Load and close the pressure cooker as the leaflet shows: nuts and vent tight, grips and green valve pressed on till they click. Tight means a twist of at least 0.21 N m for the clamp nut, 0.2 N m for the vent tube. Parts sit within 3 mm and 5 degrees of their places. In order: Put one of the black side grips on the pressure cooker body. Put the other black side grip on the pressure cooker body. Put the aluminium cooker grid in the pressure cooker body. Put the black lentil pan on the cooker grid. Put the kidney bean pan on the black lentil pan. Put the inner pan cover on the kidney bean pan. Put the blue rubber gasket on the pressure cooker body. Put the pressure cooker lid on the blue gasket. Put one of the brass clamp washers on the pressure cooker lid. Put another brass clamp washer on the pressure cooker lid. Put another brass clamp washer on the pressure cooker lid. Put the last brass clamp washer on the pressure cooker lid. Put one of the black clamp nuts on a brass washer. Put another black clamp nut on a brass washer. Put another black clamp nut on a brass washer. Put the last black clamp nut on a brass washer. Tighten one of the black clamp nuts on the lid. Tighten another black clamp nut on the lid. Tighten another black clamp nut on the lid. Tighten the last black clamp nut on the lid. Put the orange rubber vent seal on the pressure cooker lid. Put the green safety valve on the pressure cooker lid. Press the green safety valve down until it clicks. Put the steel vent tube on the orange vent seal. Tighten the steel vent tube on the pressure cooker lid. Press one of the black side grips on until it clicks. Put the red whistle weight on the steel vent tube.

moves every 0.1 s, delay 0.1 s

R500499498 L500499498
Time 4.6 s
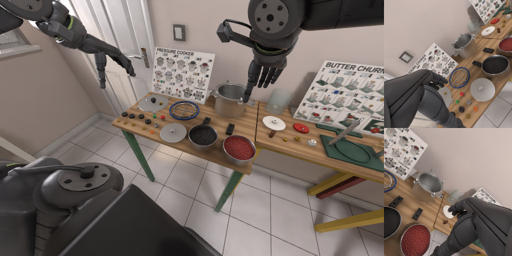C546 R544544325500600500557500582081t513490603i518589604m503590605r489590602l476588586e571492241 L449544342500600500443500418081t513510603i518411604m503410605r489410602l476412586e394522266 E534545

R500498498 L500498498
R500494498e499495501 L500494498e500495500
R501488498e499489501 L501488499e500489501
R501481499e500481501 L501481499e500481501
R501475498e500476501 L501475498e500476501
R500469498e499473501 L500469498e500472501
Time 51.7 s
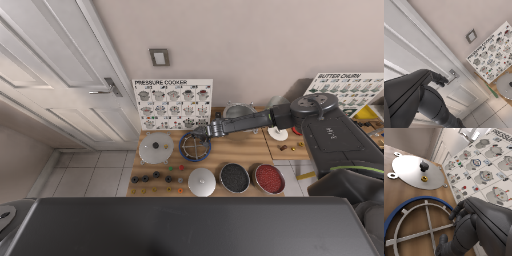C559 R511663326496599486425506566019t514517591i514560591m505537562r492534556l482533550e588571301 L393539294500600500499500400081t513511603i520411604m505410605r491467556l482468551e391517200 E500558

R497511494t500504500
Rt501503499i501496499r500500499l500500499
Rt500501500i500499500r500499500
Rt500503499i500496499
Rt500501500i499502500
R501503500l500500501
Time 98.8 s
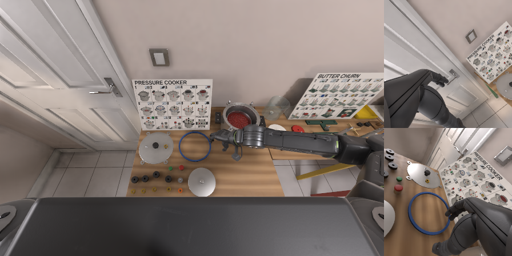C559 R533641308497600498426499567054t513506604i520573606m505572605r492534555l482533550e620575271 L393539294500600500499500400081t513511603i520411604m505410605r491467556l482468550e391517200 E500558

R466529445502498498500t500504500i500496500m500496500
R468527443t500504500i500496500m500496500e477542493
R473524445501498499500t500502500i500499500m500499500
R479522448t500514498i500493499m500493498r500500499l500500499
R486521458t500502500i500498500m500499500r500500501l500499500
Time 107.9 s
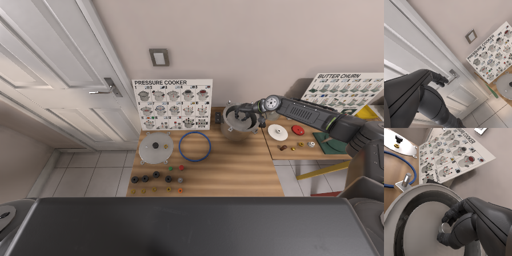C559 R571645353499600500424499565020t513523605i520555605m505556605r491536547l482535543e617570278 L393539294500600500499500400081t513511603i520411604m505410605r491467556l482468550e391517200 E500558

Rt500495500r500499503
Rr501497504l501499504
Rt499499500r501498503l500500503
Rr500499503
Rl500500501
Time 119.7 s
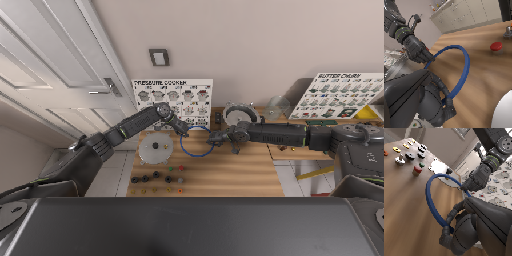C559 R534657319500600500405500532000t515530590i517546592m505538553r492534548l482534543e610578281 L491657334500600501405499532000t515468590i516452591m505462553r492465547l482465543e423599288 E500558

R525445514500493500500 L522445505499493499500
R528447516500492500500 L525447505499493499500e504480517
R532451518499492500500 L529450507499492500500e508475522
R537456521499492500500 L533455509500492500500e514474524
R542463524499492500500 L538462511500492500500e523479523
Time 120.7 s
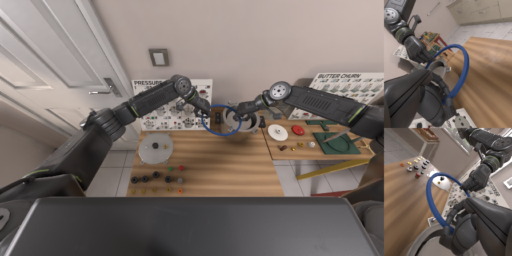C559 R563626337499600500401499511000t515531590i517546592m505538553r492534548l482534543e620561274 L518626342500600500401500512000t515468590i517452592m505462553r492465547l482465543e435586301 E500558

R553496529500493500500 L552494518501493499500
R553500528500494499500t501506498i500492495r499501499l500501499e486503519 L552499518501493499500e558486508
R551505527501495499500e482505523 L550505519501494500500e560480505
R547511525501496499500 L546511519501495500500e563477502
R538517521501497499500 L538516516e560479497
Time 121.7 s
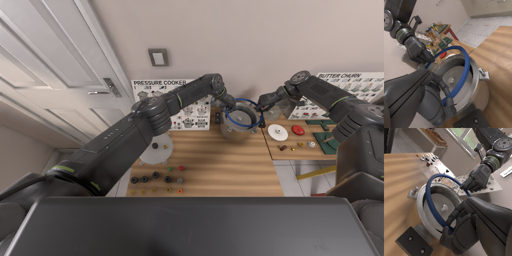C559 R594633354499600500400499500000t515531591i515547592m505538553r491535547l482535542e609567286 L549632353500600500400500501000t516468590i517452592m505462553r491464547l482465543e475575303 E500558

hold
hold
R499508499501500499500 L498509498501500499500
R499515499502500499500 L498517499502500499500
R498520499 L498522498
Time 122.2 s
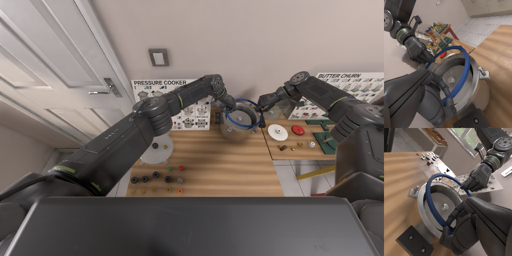C559 R594634354500600500400500500000t515531591i515547592m505538553r491535547l482535542e609567287 L549634354500600501400500501000t516468590i517452592m505462553r491464547l482465543e476575303 E500558

R498519498 L498520498502500499500
R498515498501500499500 L497516498
R499511498t501504497i501494496r500501500 L498511497t500496498i500506496
Rt500501499i500498499 L498506497t500499500i500502499
Rt500499500i500501500r500499500 Lt500501500i500499500
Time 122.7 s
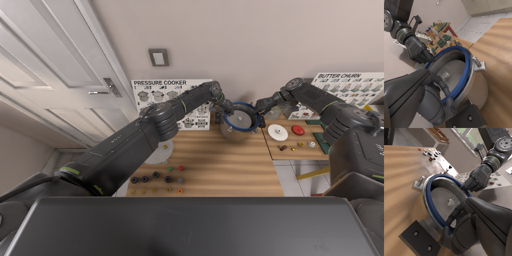C559 R594641354501600502400501500000t515530590i515546592m505538553r491536547l482535542e606571287 L549641354502600502400502501000t515468590i517452592m505462553r491464547l482465543e480578300 E500558

Rt500499500r500499500 Lt500501500
Rt500498500i500502500 Lt500502500i500498500
Rt500497500i500503500 Lt500503500i500498500
Rt500495500i499506500m500500502r500500501l500500501 Lt500506501i500495500m500500501r500501501l500501501
Rt500497500m500499505r500499503l500499503 Lt500507501i499496500m500501505r500501504l500500502
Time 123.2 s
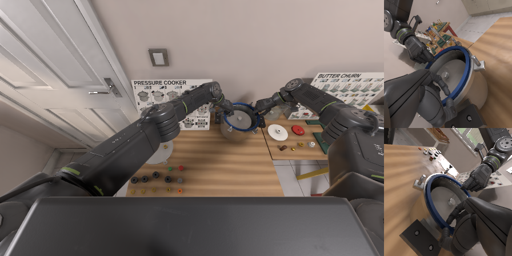C559 R594642354501600502400501500004t515527591i515550592m505538553r491535547l482535542e606571288 L549642354501600502400501501002t515470590i517449592m505462553r491464547l482465543e481578299 E500558

Rm500498506l500498505 Lt499507501r500501503l500501504
Rm500499506r500499506l500499503 Li498499500m500500505r500501505l500501502
Rm500500505 Li499500500m500500505r500501504l501502503
Rl501500501 Lt500499500r500501504l501501503
Rr500500502 Lt500498500m500500503r500500502
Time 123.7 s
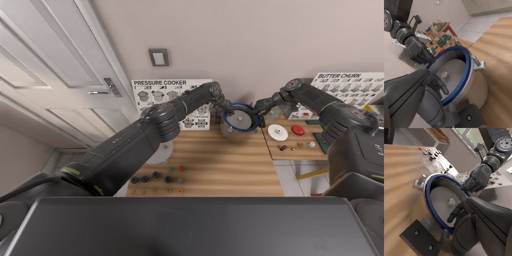C559 R594642354501600502400501500008t514525591i515554592m505536561r491533554l481534547e606571288 L549642354501600502400501501011t514478591i515446592m505463560r491466553l482467547e481578299 E500558

Rl500500501
Rl500500501 Lm500500501r500500501l500500501
Rl500500501
Rl500500501
Rl500500501
R498499498
hold
R497498497l501500501
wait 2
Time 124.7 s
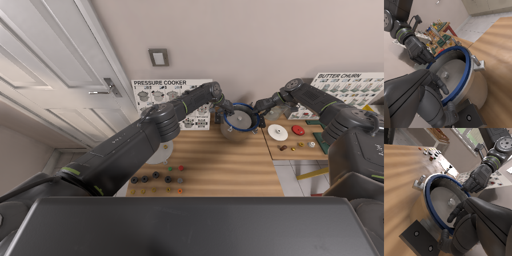C559 R594642354501600502400501500008t514525591i514554592m505536562r492533555l482533550e606571287 L549642354501600502400501501009t515476591i515446592m505463562r491466556l482467550e481578299 E500558

hold
hold
R498489498 L497488497
R498481498 L497479497e482493510
R498476496 L494475496
R498478491 L489479493
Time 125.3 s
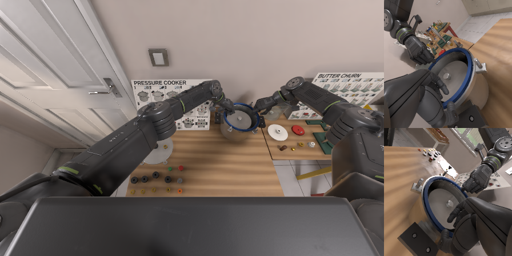C559 R593638354501600502400501500008t514525591i514554592m505536562r492533555l482533550e608570286 L549638354501600503400501501009t515476591i515446592m505463562r491466556l482467550e478577301 E500558

R496485481500501500500 L478487487499498500500
R494491469500504500500e528488471 L465493482499497500500
R491494454499509500500 L450498475499493500500
R489495443499515501500 L439500469499490500500e413501503
R487495437499519501500 L432501465499486499500e410496496
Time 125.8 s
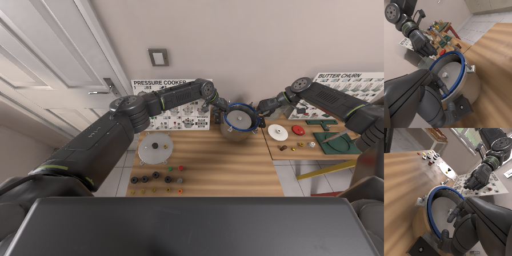C559 R592634344502600502400502505008t515525591i514554592m505536562r492533555l482533550e617565277 L537634349501600503400501496009t515476591i515446592m505463562r491466556l482467550e458577306 E500558

R487496437499522502500 L430501463498484499500
R488497440499523502500 L430501463498482499500
R489497443499524502500 L430501465498480500500
R489497443499524501500 L430501466498479500500
R489497443499524501500 L430501466498478500500
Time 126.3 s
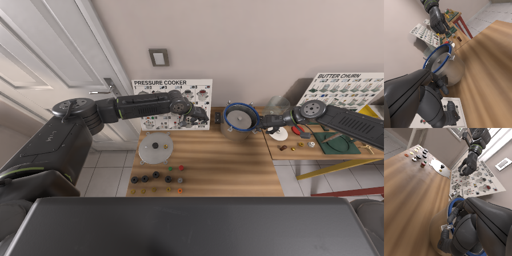C559 R588633321502600501406501535008t515525591i514554592m505536562r492533555l482533550e630558253 L511635336501600502404501473009t515476591i515446592m505463562r491466556l482467550e424575303 E500558

R488497440499523501500 L430501465498478500500
R487496440500522502500 L430501465498478500500
R488496445500518502500 L430502466499479501500
R490496455500513501500 L430502467499480501500
R493498471499508501500 L431502467499482501500
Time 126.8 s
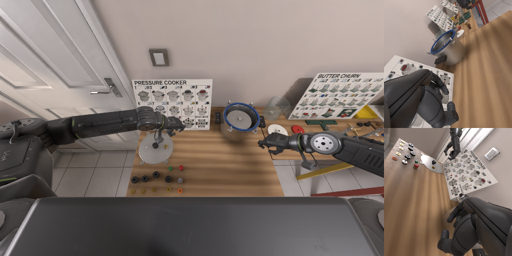C559 R584632299501600500421500561008t515525591i514554592m505536562r492533555l482533550e633550232 L483636323501600501416501446009t515476591i515446592m505463562r491466556l482467550e398575286 E500558

R496499485 L433502469499484501500
L441502473499487501500
L452501478499491501500
L469500485
hold
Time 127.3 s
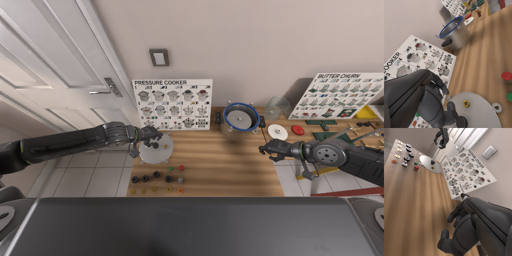C559 R582631294500600499424500565008t515525591i514554592m505536562r492533555l482533550e632547227 L460636313500600500428500431009t515476591i515446592m505463562r491466556l482467550e382569264 E500558

hold
hold
hold
L499500499
hold
hold
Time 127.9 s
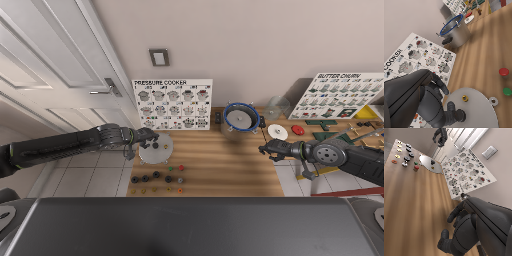C559 R582631294500600499424500565008t515525591i514554592m505536562r492533555l482533550e632547226 L457636311500600500429500430009t515476591i515446592m505463562r491466556l482467550e380567260 E500558

R500500499 L499500498
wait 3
B501499500
B504492500
B511480501
B519466501
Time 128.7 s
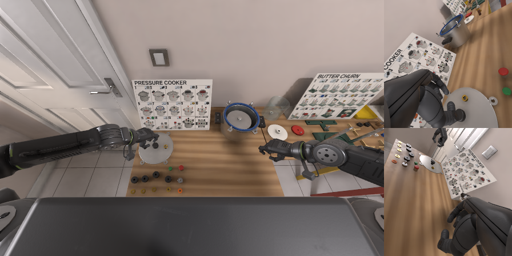C559 R583631294500600499424501565008t515525591i514554592m505536562r492533555l482533550e633547227 L458636311500600500429500430009t515476591i515446592m505463562r491466556l482467550e380567260 E500558

B526456501
B529451501
L503500502 B528452501
B524458501
B517469501
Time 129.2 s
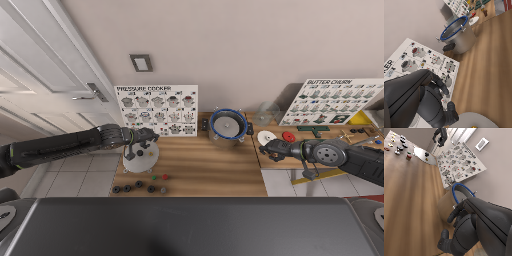C559 R582632293500600499424500565008t515525591i514554592m505536562r492533555l482533550e631547226 L457636311499600499429499430009t515476591i515446592m505463562r491466556l482467550e378567259 E500558

B509484501
hold
hold
hold
hold
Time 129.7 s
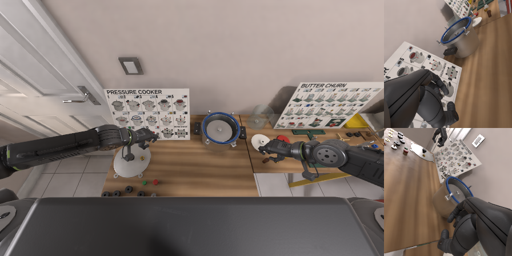C559 R582631293500600499424500565008t515525591i514554592m505536562r492533555l482533550e632547226 L456636311500600500429500430009t515476591i515446592m505463562r491466556l482467550e379566259 E500558

hold
hold
hold
hold
hold
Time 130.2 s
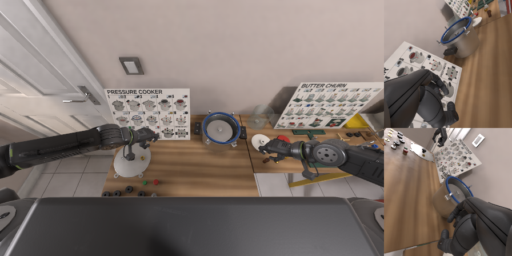C559 R582632294500600499424500565008t515525591i514554592m505536562r492533555l482533550e632547226 L457636311500600500429499430009t515476591i515446592m505463562r491466556l482467550e379567259 E500558

hold
hold
hold
hold
hold
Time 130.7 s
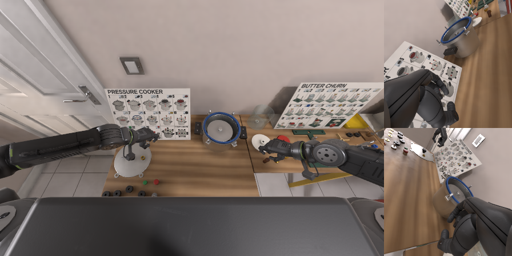C559 R582632294500600499424500565008t515525591i514554592m505536562r492533555l482533550e632547227 L457636311500600500429500430009t515476591i515446592m505463562r491466556l482467550e379567260 E500558

Lt500503505i499495506m500500506
Lt500514512i500483513m499496522
Lt499526513i503472512m499476537
Lt500529507i503472505m500456534
Lt498521500i505484499m501454519
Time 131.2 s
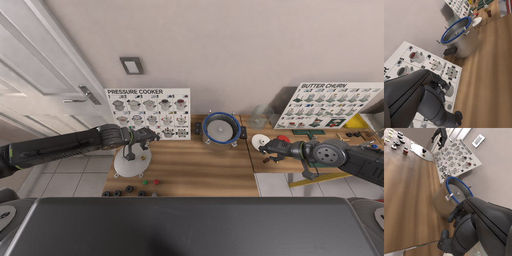C559 R582632294500600499424500565008t515525591i514554592m505536562r492533555l482533550e632547227 L457636311500600500429500430046t514495604i516422606m504451594r491466556l482467550e379567260 E500558

Lt499511498i503493498m501472504
Li502498500m501486500
hold
hold
Lm500499500
hold
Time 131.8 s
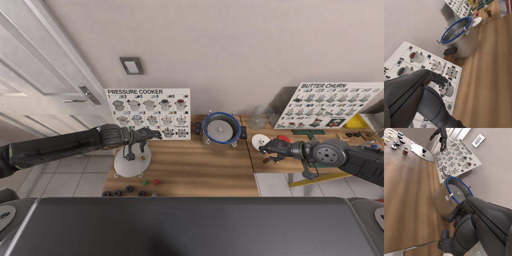C559 R582632294500600499424500565008t515525591i514554592m505536562r492533555l482533550e632547227 L457636311500600500429500430081t513511603i520411604m506410605r491466556l482467550e379567260 E500558

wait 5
L492505498501504500500t500497501i500502501m500503500
L483510496501509500500t500495502i500505501
L475516495501515501500m500505500
L471517494502519501500t500492502m500501501r500500499
L470518495502521501500t500497500i501497499m500502500r500499500
L471517495502522500500t500497500i501498499m500505500r501500500
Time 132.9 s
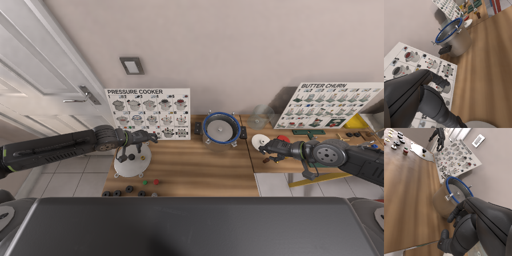C559 R582632294500600499424500565008t515525591i514554592m505536562r492533555l482533550e632547227 L451640310499600501420500440076t513505605i519419607m505415605r491466556l482467550e378565257 E500558

L472516496503522501500t500498499m500504499r500500501
L474516496503523501500t500497500i500502499m500505500
L474516495503523501500t500496500i500505499m500505500
L474516495502523501500t500496500i500503498m500505500
L472517494502523501500i500494498m500505500r500500499
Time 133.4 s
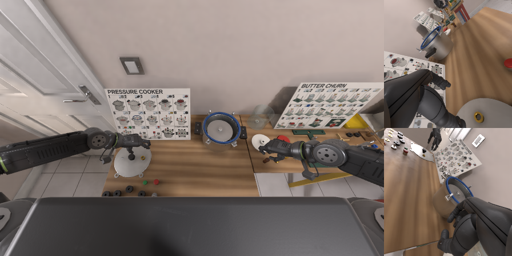C559 R582632294500600499424500565008t515525591i514554592m505536562r492533555l482533550e632547227 L440647309499600504406500467066t513500605i520423608m505421605r492466556l482467550e377563255 E500558

L471518495502523500500t500496500i500488498m500505500
L467520494502520500500t499496500i500490499m500505500
L466522494502517500500m500504500
L470521495502511500500t500496500m500503500
L477519495i500505501
